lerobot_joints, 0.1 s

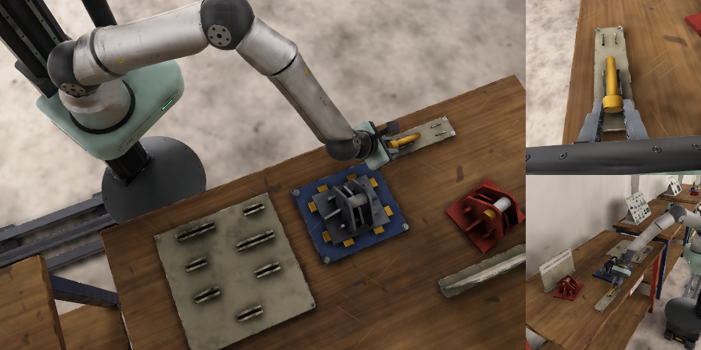R joints -39 57 -22 84 -80 -39 -114, 661 392 22, 35 64 -68, 88 -47 0, 25. Torso joints 530. Camera 693 -165 1045, -21 27 -94, 77 63 0
{"j1.pos": -38.6, "j2.pos": 57.1, "j3.pos": -21.7, "j4.pos": 83.9, "j5.pos": -79.8, "j6.pos": -38.6, "j7.pos": -113.8, "grip.pos": 23, "t1.pos": 529.8}

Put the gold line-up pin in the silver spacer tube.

{"j1.pos": -38.8, "j2.pos": 56.2, "j3.pos": -22.0, "j4.pos": 84.2, "j5.pos": -80.7, "j6.pos": -38.7, "j7.pos": -112.9, "grip.pos": 0, "t1.pos": 529.9}
